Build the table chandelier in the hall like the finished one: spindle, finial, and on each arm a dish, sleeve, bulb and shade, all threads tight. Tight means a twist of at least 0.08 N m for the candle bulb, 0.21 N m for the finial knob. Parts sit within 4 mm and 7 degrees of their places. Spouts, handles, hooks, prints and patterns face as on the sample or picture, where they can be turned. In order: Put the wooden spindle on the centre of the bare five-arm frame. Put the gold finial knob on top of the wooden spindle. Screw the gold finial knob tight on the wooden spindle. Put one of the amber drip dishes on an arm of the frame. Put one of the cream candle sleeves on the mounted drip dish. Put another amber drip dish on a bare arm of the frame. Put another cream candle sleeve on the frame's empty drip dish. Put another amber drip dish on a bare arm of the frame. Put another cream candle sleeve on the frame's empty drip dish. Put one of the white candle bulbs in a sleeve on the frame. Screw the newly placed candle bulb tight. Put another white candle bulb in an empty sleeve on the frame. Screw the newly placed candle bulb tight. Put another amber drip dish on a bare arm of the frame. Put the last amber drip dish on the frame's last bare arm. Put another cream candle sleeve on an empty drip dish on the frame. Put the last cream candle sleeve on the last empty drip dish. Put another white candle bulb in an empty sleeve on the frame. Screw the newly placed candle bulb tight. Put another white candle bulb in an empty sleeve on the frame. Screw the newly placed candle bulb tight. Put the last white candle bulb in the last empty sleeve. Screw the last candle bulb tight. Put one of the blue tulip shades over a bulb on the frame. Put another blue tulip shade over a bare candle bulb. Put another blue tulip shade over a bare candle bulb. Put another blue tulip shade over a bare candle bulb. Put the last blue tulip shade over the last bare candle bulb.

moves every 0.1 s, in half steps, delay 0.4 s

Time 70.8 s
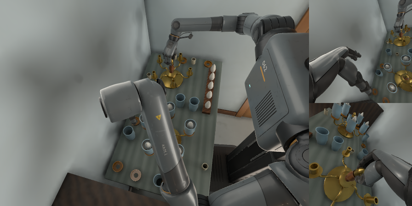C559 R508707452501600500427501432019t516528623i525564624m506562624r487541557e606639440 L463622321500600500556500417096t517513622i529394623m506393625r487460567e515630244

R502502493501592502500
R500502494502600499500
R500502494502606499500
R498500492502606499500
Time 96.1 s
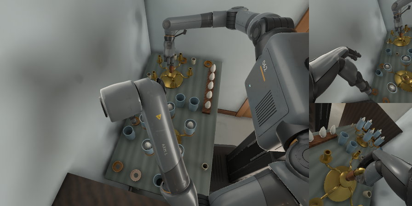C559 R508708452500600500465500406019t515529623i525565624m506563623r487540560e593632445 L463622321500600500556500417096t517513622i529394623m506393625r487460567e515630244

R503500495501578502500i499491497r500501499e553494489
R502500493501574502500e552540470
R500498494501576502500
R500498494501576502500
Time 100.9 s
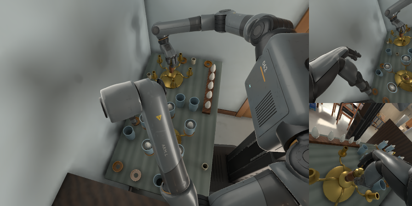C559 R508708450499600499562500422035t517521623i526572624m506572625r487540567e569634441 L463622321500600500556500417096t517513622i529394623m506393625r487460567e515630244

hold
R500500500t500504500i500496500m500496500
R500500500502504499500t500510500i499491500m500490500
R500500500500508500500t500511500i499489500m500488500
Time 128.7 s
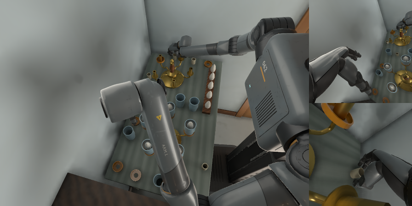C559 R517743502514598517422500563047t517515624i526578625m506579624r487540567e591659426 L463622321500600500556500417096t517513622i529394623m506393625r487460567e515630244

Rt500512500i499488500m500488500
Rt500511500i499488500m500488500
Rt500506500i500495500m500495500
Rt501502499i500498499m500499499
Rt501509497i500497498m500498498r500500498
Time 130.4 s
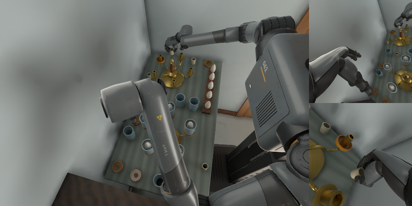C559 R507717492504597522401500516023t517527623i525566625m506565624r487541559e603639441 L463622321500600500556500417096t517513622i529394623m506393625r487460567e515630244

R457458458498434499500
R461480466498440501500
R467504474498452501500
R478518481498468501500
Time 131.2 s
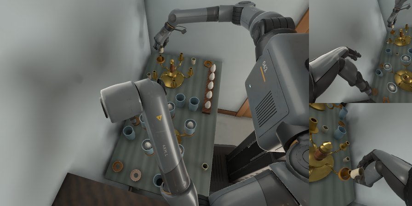C559 R491702477487598517422500437023t517527623i525566625m506565625r487542557e589631446 L463622321500600500556500417096t517513622i529394623m506393625r487460567e515630244

hold
hold
R498506501498500499500
R501512502494500500500
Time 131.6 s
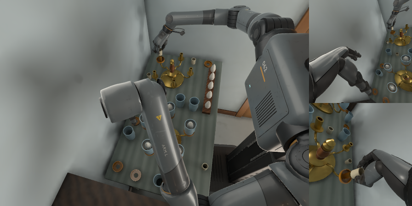C559 R490705476486598516424500434023t517527623i525566625m506565625r487542557e587633445 L463622321500600500556500417096t517513622i529394623m506393625r487460567e515630244

R500514500
R500512500
R500512500
R500512500
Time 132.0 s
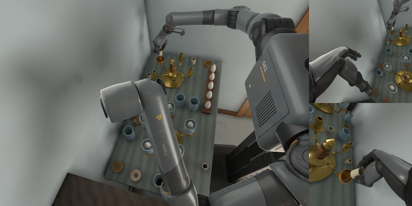C559 R490706476486598514424499435023t517527623i525566625m506565625r487542557e586634445 L463622321500600500556500417096t517513622i529394623m506393625r487460567e515630244

R500510500
R500506500
hold
hold
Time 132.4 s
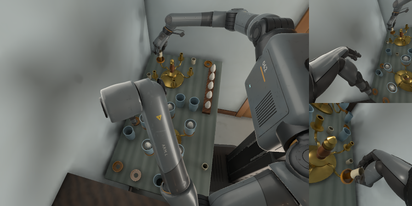C559 R490709476486598514424498435023t517527623i525566625m506565625r487542557e585635444 L463622321500600500556500417096t517513622i529394623m506393625r487460567e515630244

hold
R502518499
R502534499
R500534500
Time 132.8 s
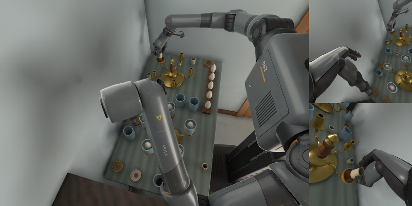C559 R490710476486598514424498435023t517527623i525566625m506565625r487542557e584636444 L463622321500600500556500417096t517513622i529394623m506393625r487460567e515630244

R498526501
R499518498
R502512499
hold
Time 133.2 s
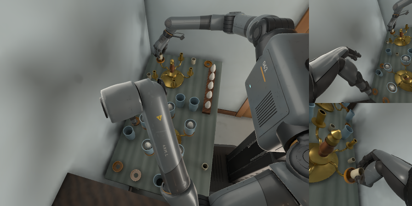C559 R490716476486598514424498435023t517527623i525566625m506565625r487542557e582638442 L463622321500600500556500417096t517513622i529394623m506393625r487460567e515630244

hold
hold
R500498500t500508499i500495499m500496499
R500496500t500501500i500499500m500499500
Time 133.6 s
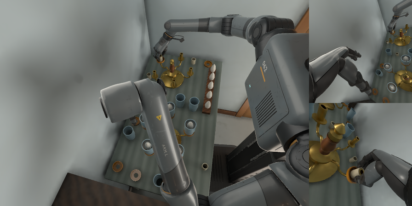C559 R490718476486598514424498435023t517527623i525566625m506565625r487542557e581640441 L463622321500600500556500417096t517513622i529394623m506393625r487460567e515630244

R500488500t500499500i500501500m500501500
R504478499t500499500i500502500m500502500
R513460500500506500500t500499500i500502500m500502500
R528448502498516499500t500498500i500503500m500503500e556462521
R558454506497534497500t500492499i501509499m500510499r500499504
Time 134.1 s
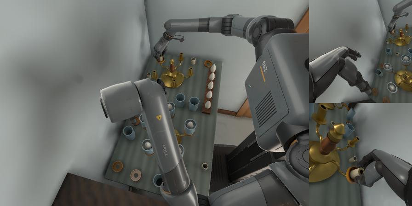C559 R490717476486598514424498435026t517524624i525567625m506567625r487542557e581639442 L463622321500600500556500417096t517513622i529394623m506393625r487460567e515630244

R592470507495552497500t500487500i501515499m500514498r500499505
R610486506493564498500t500484500i502516500m500516499r500499505
R614494504493568498500t500483500i501516500m500515500r500499505
R613502501491566498500i501509500r500499505e603448481
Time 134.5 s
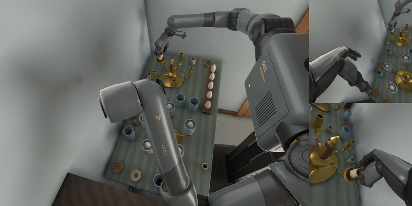C559 R496708477489598515416499445035t516522624i526572625m506574625r487542558e594631446 L463622320500600500556500417096t517513622i529394623m506393625r487460567e515630244

R611504501492566500500e612502455
R614506506492568502500e617546429
R617512510494568502500
R620534511494568502500
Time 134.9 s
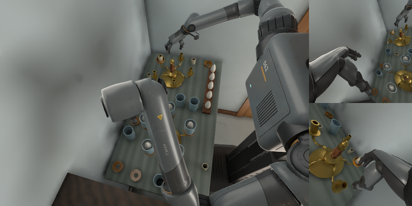C559 R525706478499599511400499498075t516501624i528592625m506593624r487540566e618616445 L463622321500600500556500417096t517513622i529394623m506393625r487460567e515630244

R615556510494568502500
R613572509494568502500
R609578508495564504500
R602580506495560504500
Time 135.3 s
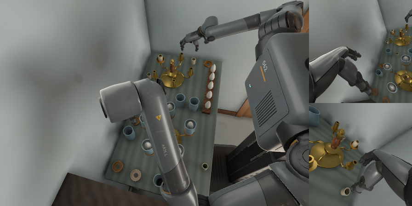C559 R550711480502600506412499547076t516500623i528593625m506593624r487540567e641629427 L464621321500600500556500417096t517513622i529394623m506393625r487460567e515630244

R593580504497552503500
R563582501498536501500
R529578500498518501500
R508558500
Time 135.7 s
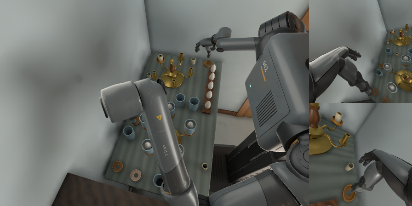C559 R572727482500600501443500582076t516500623i528593625m506593624r487540567e646646404 L463622321500600500556500417096t517513622i529394623m506393625r487460567e515630244

R502536499
R501520498
R501510498
hold
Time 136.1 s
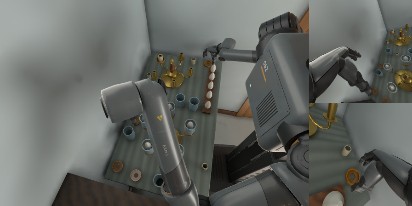C559 R579740482499600500453500588076t516500623i528593625m506593624r487540567e640655397 L463622321500600500556500417096t517513622i529394623m506393625r487460567e515630244

hold
hold
R500516500
R499530498
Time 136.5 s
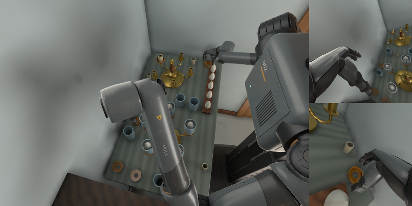C559 R579743482500600500453500588076t516500623i528593625m506593624r487540567e639657396 L463622320500600500556500417096t517513622i529394623m506393625r487460567e515630244

R499526498
R500514500
R502506499
hold
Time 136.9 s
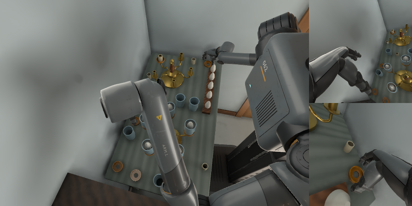C559 R579746482500600500453500588076t516500623i528593625m506593624r487540567e637658396 L463622321500600500556500417096t517513622i529394623m506393625r487460567e515630244

hold
Rt500506500i499494500m500494500
Rt500512500i499488500m500488500
Rt500512500i499488500m500488500
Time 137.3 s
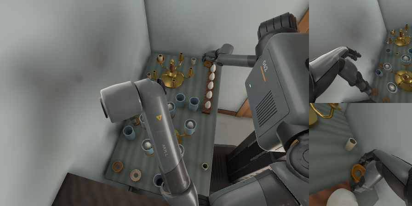C559 R579748482500600500453500588077t516500623i528593625m506593624r487540567e636659396 L463622321500600500556500417096t517513622i529394623m506393625r487460567e515630244

Rt500512500i499489500m500488500
R500502500t501504500i500495500m500495500
Rt501501500i500499500m500499500
Rt501509499i500496499m500498499r500501498
Rt501517498i500493499m500494498r500500497
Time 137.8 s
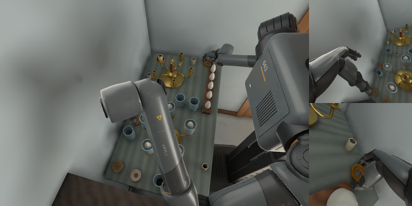C559 R579748482500600500453500588055t516510624i527581625m506582624r487540567e636659396 L463622321500600500556500417096t517513622i529394623m506393625r487460567e515630244

R498488501499502498500t501519498i499491499m500493498r500500497
R494462500499504498500t501520498i499489499m500491499r500500497
R477438498500516500500r500500497
R451422496500538500500r500500497
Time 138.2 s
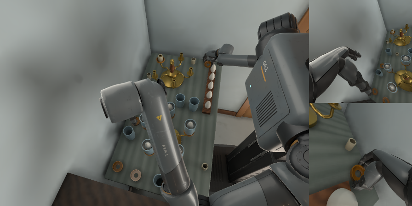C559 R579748482500600500453500588053t517511623i527580624m506580624r487540565e636659396 L463622321500600500556500417096t517513622i529394623m506393625r487460567e515630244

R430416495500554500500m500490498r500500497e453540480
R417420495502562499500e438540501
R409424495502566499500r500501497e406550505
R409424495500568500500e376552505
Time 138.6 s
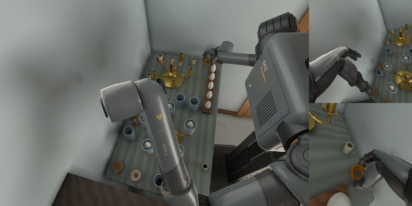C559 R575738482500600499462501592051t516512623i527580624m506580625r487540561e635661392 L464622321500600500556500417096t517513622i529394623m506393625r487460567e515630244

R411426495500570500500e366540518
R413428494499568498500m500491498r500501499
R411438495501568498500
R411456495502568499500
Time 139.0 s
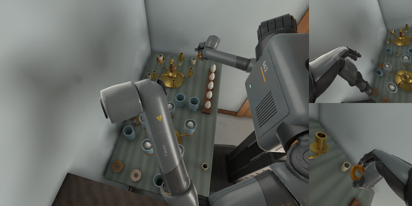C559 R555719480500600500514500599051t516512624i527579624m506579625r487541558e616671392 L463622321500600500556500417096t517513622i529394623m506393625r487460567e515630244

R420480496500560500500
R439504497500546500500
R462518499500528500500
R483520499500512500500
